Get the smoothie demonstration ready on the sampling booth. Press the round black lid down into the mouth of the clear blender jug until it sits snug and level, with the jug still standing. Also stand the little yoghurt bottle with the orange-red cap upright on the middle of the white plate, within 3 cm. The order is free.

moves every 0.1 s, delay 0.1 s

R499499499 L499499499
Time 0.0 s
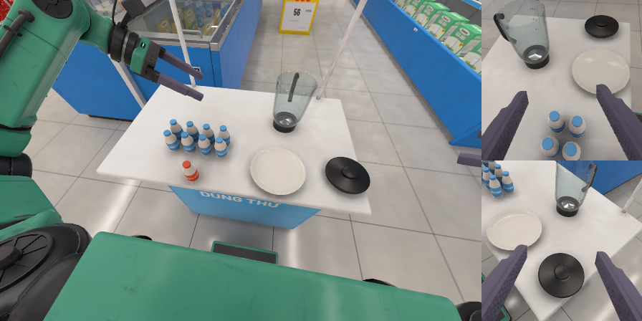C557 R599552297454558567580495559080e594530192 L472557348579560511514501401080e395550279

R498506501
R497518504 L500499499
R497530509500502500500
R497541513499505500500
R496547514498508500500
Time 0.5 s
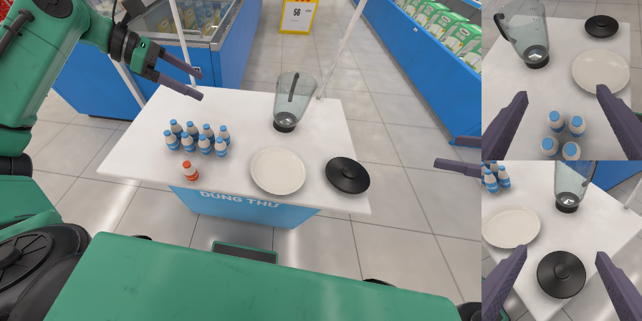C557 R598562300455558568582496558080e595531193 L472557348579560511514501401080e396551279

R496549514497509500500
R496550514497510500500
R496551514497511500500
R496550513497511500500
R495548512497510500500
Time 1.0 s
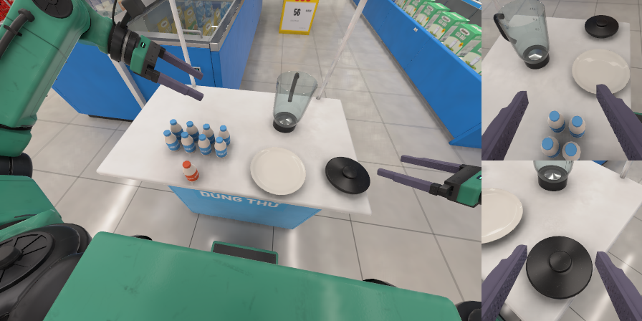C557 R596589308466561572590499543080e598534196 L472557348579560511514501401080e396550279

R494540511498507499500
R495529510498505499500
R497517506
R499507502
hold
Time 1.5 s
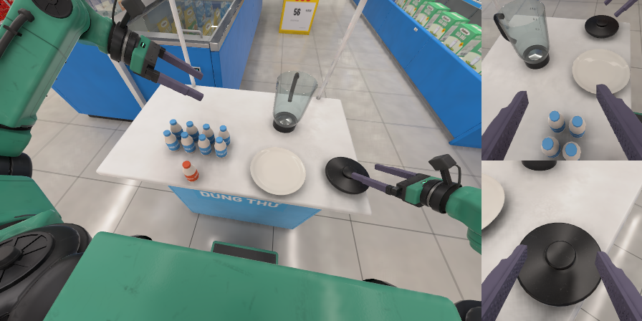C557 R593606313473564572594500534080e603538203 L472557348579560511514501401080e395550279

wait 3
R499499499
hold
hold
R499500499
R498506504
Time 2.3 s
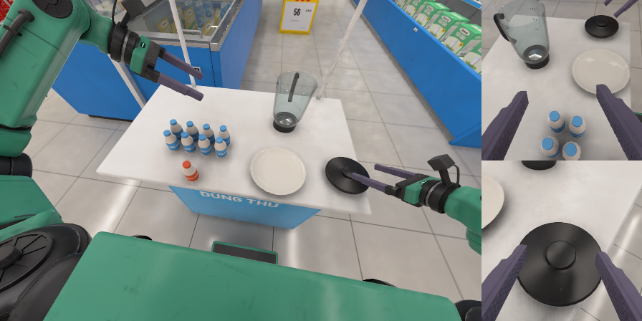C557 R593606313474564572594500534080e603538204 L472557348579560511514501401080e396550279

R496513511
R495520514
R495523513501501500500
R496520510
R497514505
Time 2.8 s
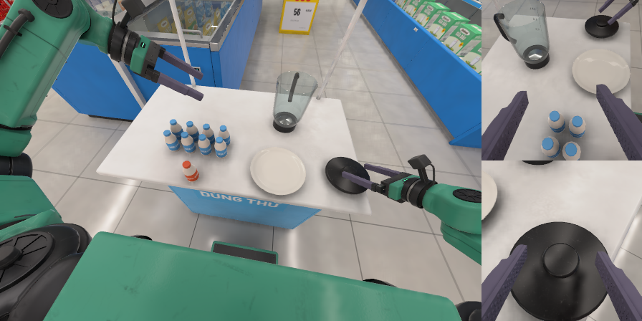C557 R591614319473563573594500534080e606543210 L472557348579560511514501401080e396550279

R499507501
R500502499
hold
R500499499500500500460
R500499499500500500460
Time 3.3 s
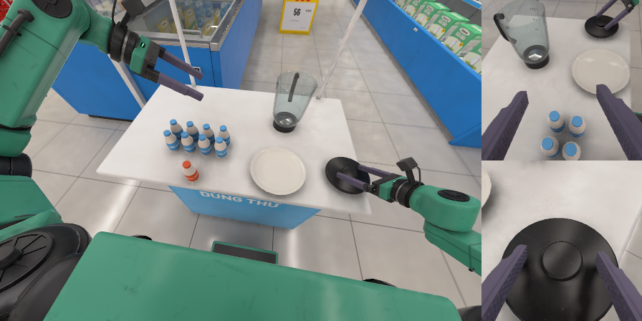C557 R591618321474563573594500534080e607546212 L472557348579560511514501401080e396550279

R500500499500500500460
R499500499500500500479
hold
hold
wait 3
R499488501
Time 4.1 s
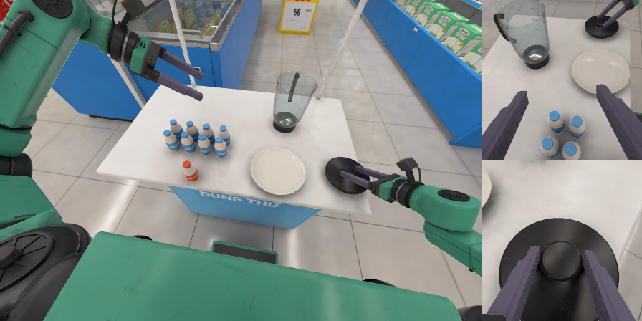C557 R591618321474563573594500534050e607546213 L472557348579560511514501401080e396551279

R498474502
R496462506
R492455511
R489452516
R487452520
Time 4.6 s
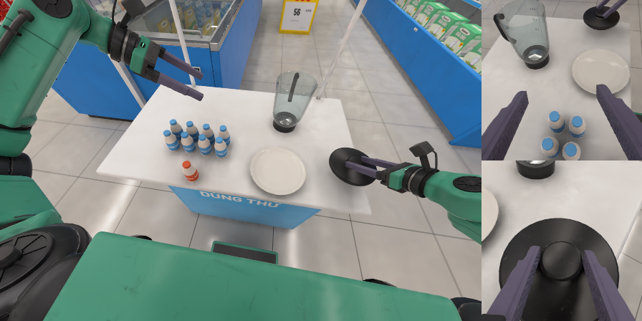C557 R589604323474563573594500534050e606539212 L472557348579560511514501401080e395550279

R484454524500499500500
R482455527
R482457529501499500500
R481458530
R479461531e504533543
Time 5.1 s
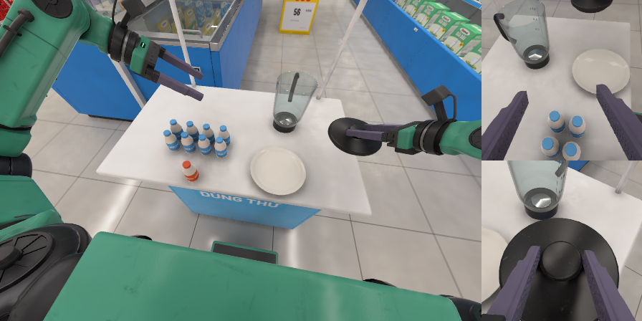C557 R581580337473564572594500535050e609540222 L472557348579560511514501401080e396550279

R478464533501500501500e497528553
R475467535501499500500e491521557
R473472536e486510557
R471477537501499500500
R470482538
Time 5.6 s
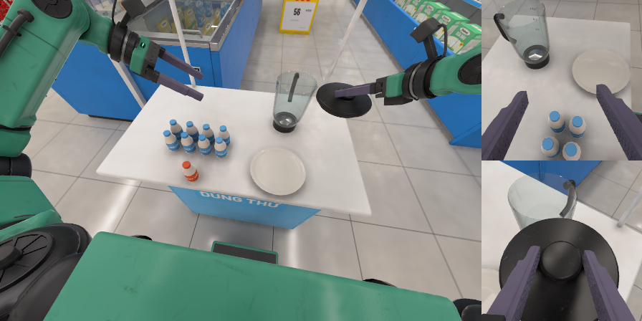C557 R568563355472564572593500536050e606553249 L472557348579560512514501401080e395550279

R469490540501499500500
R469497540
R470505539
R473509536501499499500
R479509528
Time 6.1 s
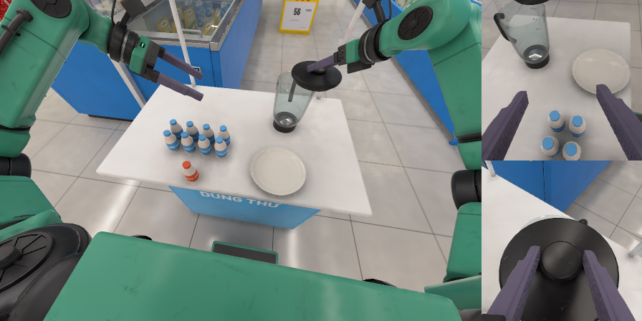C557 R552559377470564571593501538050e592552273 L472557348579560512514501401080e395550278

R485507519502500500500
R493504509
hold
hold
hold
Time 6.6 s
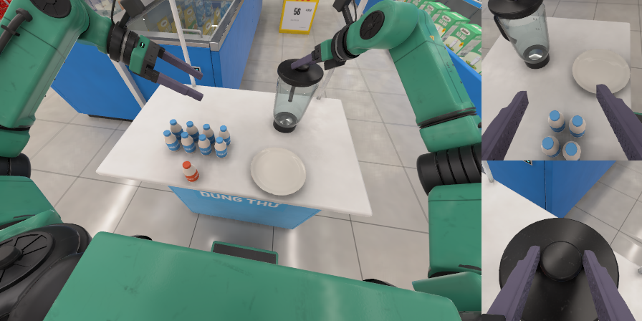C557 R545562386470563572592500538050e585551280 L472557348579560511514501401080e396550278

hold
hold
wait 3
R502503499
R502507499
R501510499
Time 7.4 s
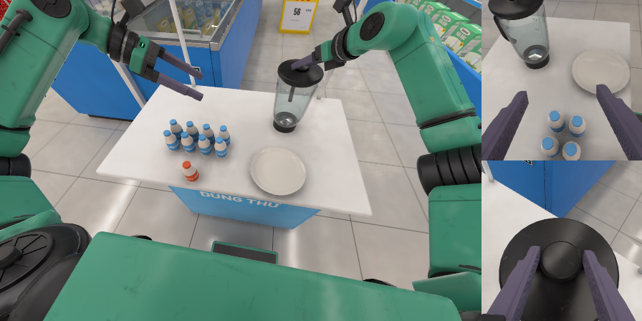C557 R545563387470563572592500539050e585552280 L472557348579560511514501401080e396550278

R500510498500500500500
R500510498
R500509498
R500507499
R500507500
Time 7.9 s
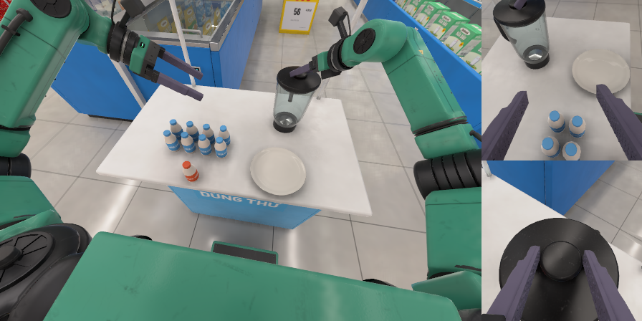C557 R545569386470563571592500539050e585554279 L472557348579560511514501401080e396550278

R500507500
R501509500
hold
hold
hold
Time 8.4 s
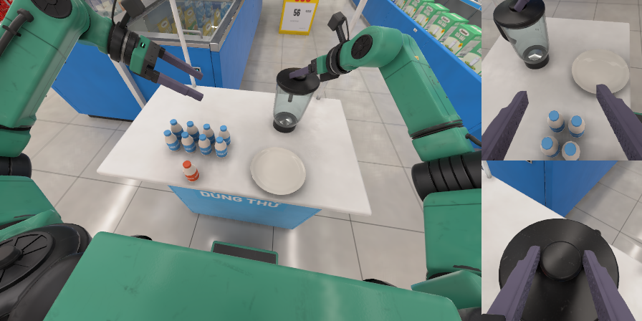C557 R546570388470562573592500539050e586555279 L472557348579560512514501401080e396550279

hold
R501505499
R500501498498500499522
R500500498
hold
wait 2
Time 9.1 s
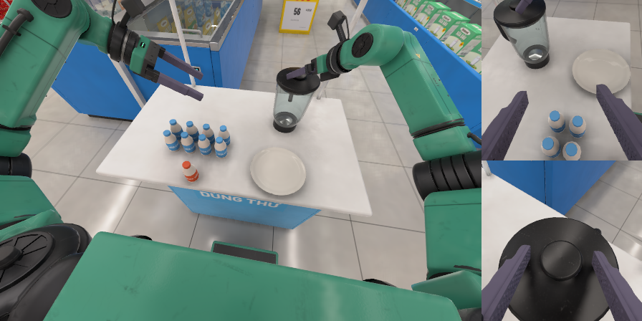C558 R545570387470563572592500539072e585555278 L472557348579560511514501401080e396550278

hold
hold
hold
R501493489500500500508
R499488477
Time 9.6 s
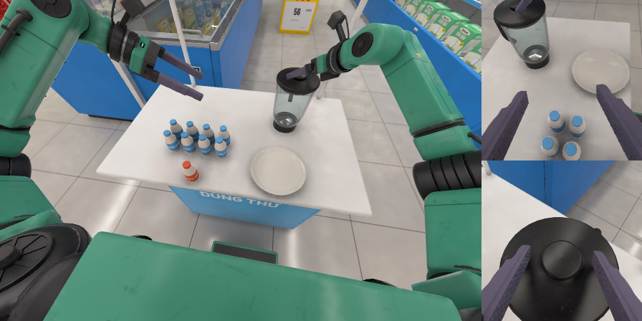C557 R545570387470563571592500539072e585555279 L472557348579560511514501401080e396550278

R491488466
R481491459
R472497458499498500500
R467503459499496500500
R464507461499495500500
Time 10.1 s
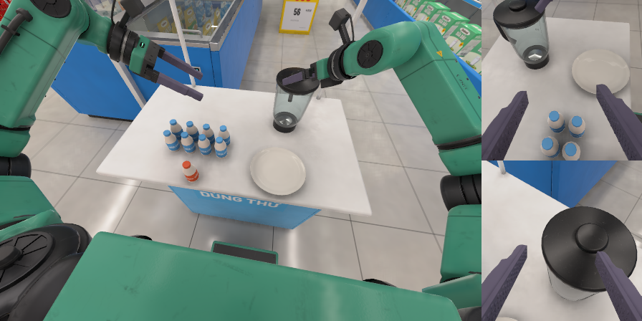C557 R538566370470563572592499539080e593555271 L472557348579560511514501401080e395550279

R462509462499495500500
R461512462499495500500
R461513463499494500500
R461514465499494500500
R461515466499494500500
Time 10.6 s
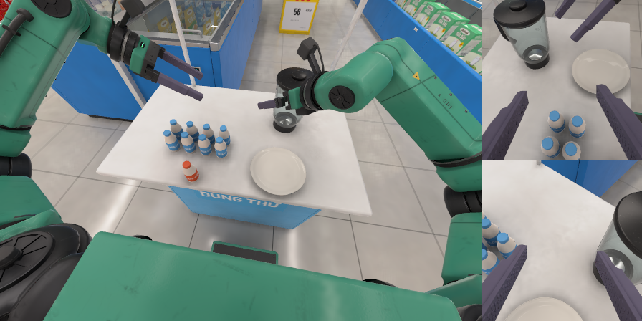C557 R518571350464564568588499547080e595557269 L472557348579560511514501401080e396550279

R461517466499494500500
R460517466499494500500
R461518467500494500500
R461518468500494500500
R461519469499494500500
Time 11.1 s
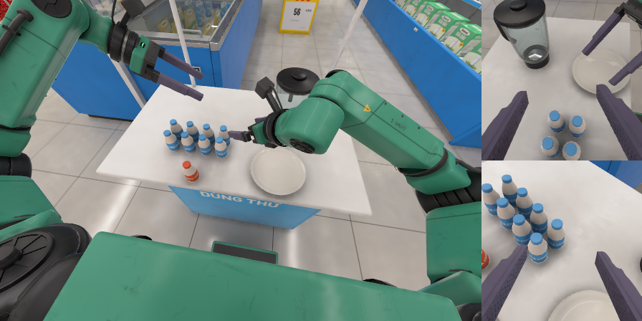C557 R497581332457564564583499556080e589561274 L472557348579560511514501401080e396550279

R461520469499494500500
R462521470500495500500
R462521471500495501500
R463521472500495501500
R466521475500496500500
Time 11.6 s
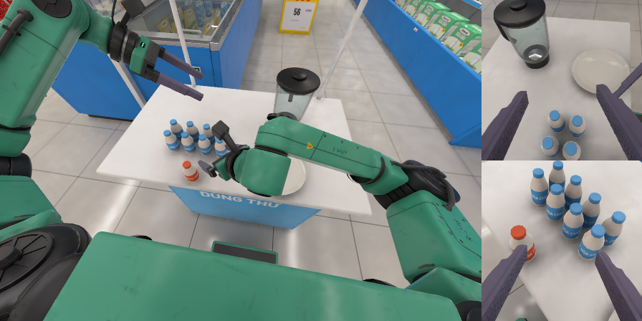C557 R476592316451565559577500564080e576568281 L472557348579560511514501401080e396550279

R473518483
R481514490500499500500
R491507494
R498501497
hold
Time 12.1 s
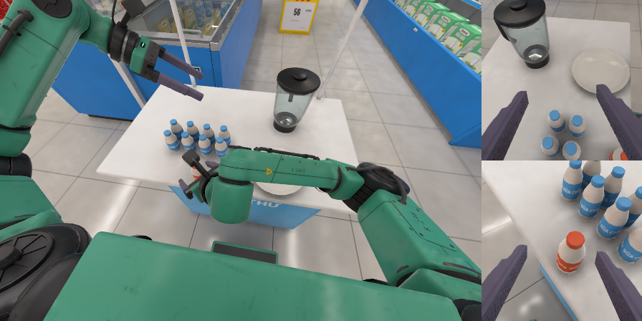C557 R463601309449565557574499567080e564574284 L472557348579560511514501401080e396550279

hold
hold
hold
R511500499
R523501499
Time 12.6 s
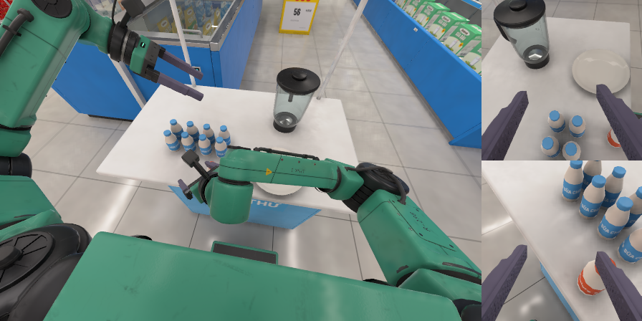C557 R463601308449565557574500567080e564574284 L472557348579560511514501401080e396550279

R532506500
R533514505
R519524514
R502532521499499500500
R490531522e491507501
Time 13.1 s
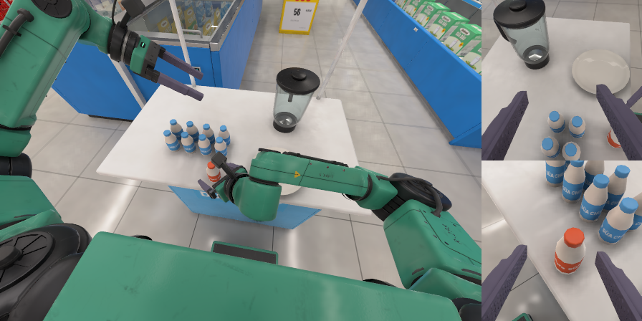C557 R475607312449564557574500567080e578574277 L472557348579560511514501401080e395550279

R485526519500500500486e485506505
R487518514
R491511509
R496505504
hold
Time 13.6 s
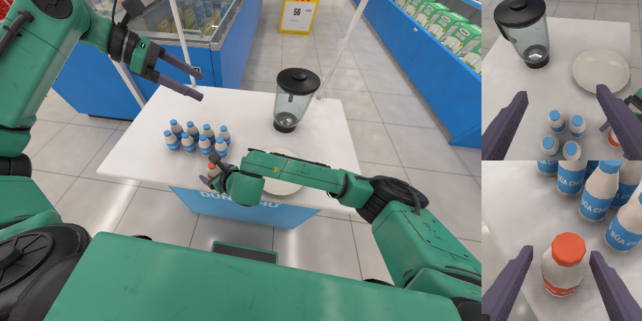C557 R470620321449565556574500567066e572577278 L472558348579560511514501401080e396550279

R500499499
hold
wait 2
R501499499500500500466
hold
hold
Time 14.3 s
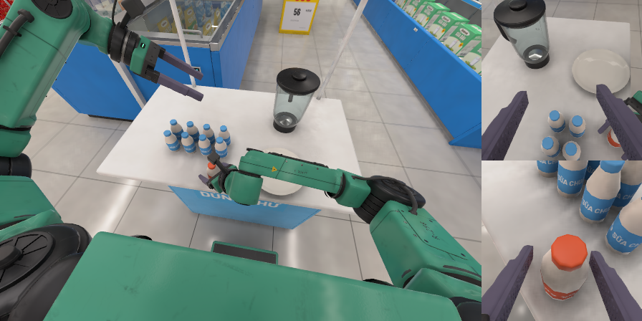C557 R469620322449565556574500567058e572577278 L472557348579560511514501401080e396550279

hold
hold
hold
R503494499500500500493
R506484500
R516477501501501500500
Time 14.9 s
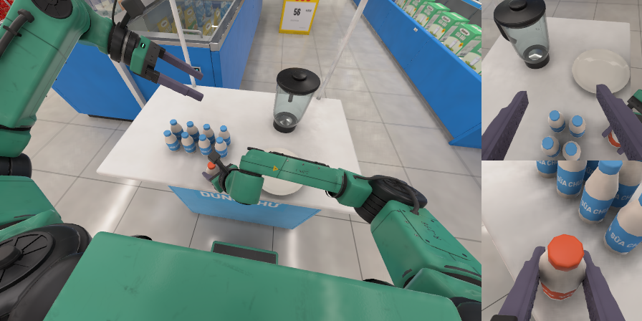C557 R470619322449565556574500567038e572577278 L472557348579560511514501401080e396550279

R530476502500503500500
R542480504500505501500
R548487505500506500500
R551492506500507500500
R551495506500508500500e533484474
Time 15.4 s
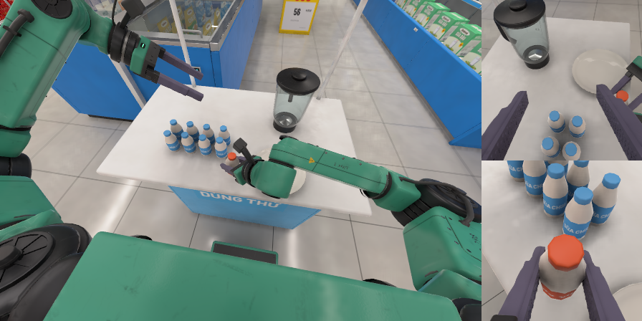C557 R489609324453565560579500562038e586571273 L472557348579560511514501401080e396550279

R551499506500508500500e530483472
R552501507500508500500
R551503507500508500500
R548504506500507500500
R540504505500505500500
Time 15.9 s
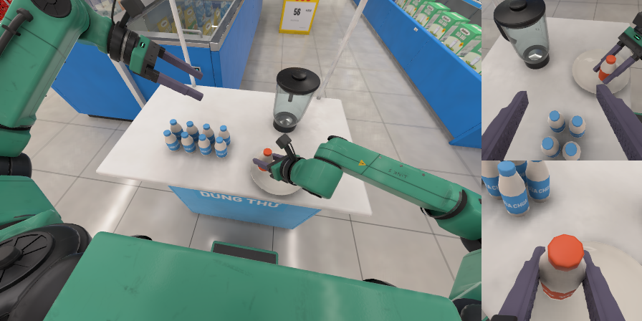C557 R516609328462565566587501550038e601562256 L472557348579560511514501401080e396550279

R531503504
R519502502501501499500
R508501501
hold
hold
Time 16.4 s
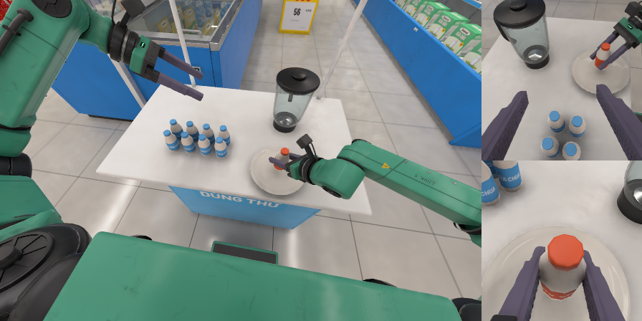C557 R528611330465564568589500546038e606558247 L472557348579560511514501401080e396550279

hold
hold
hold
R499499498
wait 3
R500505499
R500511499
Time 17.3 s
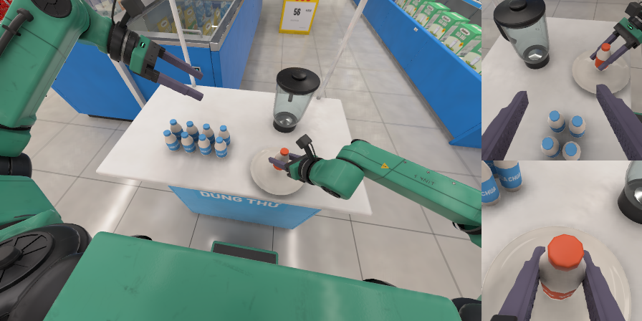C557 R527611330465564568589500546038e606558247 L472557348579560511514501401080e396550279

R500514499
R500513499
R500510498
R500506499500500500528
R500503499
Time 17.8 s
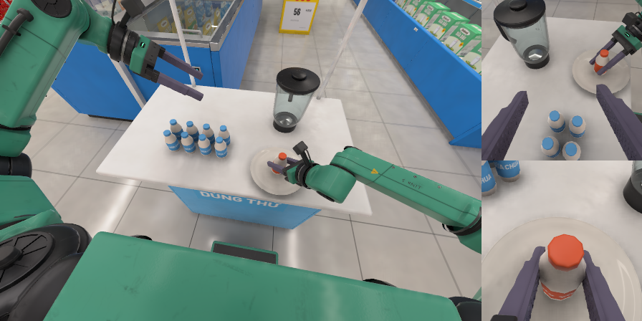C557 R527617330465564568589500546038e605561248 L472557348579560511514501401080e396550279

hold
hold
hold
hold
R500488500500500500514
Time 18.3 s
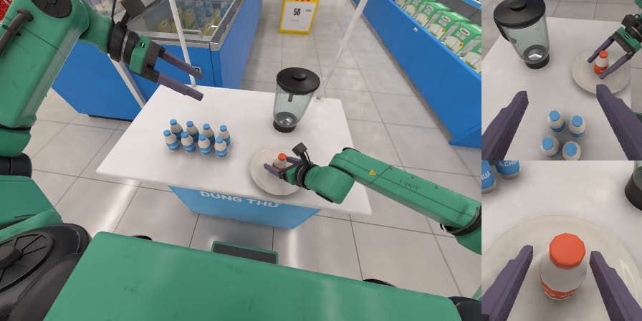C557 R527618330465564568589500547066e605561248 L472557348579560511514501401080e396550279

R500475501
R499464502e502486503
R498456504
R497452506
R496453506
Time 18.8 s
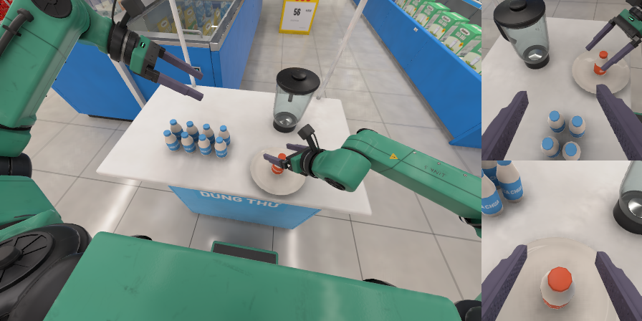C557 R527602332465565568589500546080e606556249 L472557348579560511514501401080e396550279

R496460506
R497470505
R498483502
R499494500
hold
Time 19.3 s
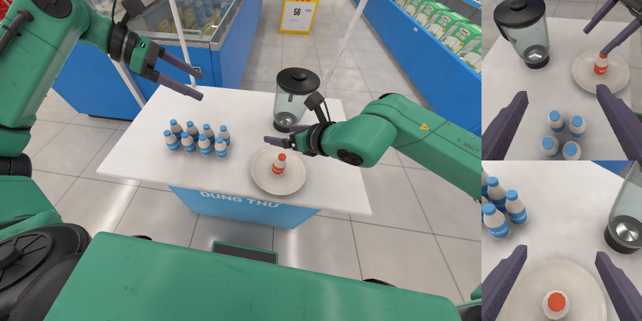C557 R525586334465565568588500547080e605552252 L472557348579560511514501401080e396550279

hold
hold
hold
hold
hold
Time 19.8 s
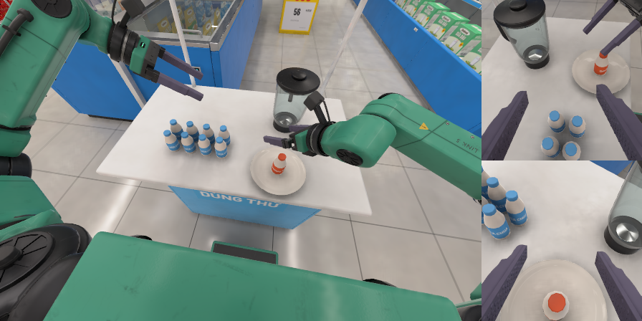C557 R525586334465565568588500547080e605552253 L472557348579560511514501401080e396550279

hold
hold
hold
hold
hold
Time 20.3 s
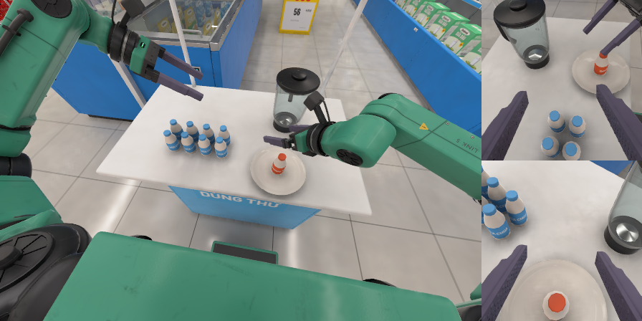C557 R525586334465565568588500547080e605552253 L472557348579560511514501401080e396550279

done
